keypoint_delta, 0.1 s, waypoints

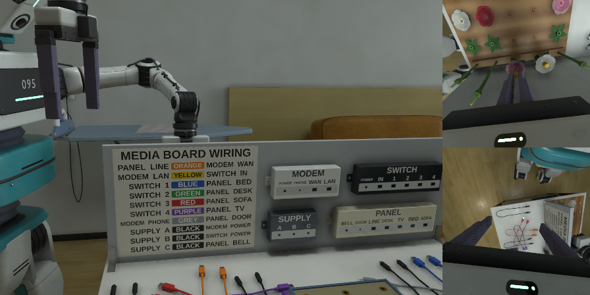R -268 85 666, 0 100 0, 13 0 99, 128. L -93 366 967, 2 99 -15, 98 0 18, 13. Base. Camera 538, 0 23 97, 100 -2 0

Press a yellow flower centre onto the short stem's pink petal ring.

R500500500 L500509500488499498513499503 B500500500
